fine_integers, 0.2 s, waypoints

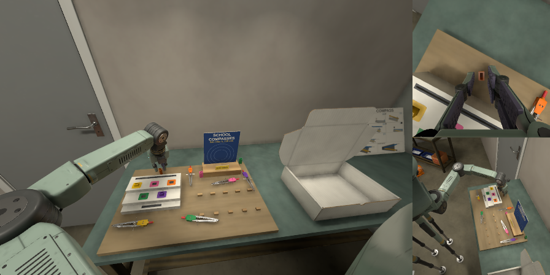R 810 -120 73, 32 2 -95, 6 -100 0, 26. Base. Camera 233 -47 562, 73 -45 -51, -52 -85 0
80970,-12027,7343,-30864,-882,-5134,2571,0,0,0

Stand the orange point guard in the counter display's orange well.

80969,-12037,6595,-30876,-886,-5142,2574,-5,7,0
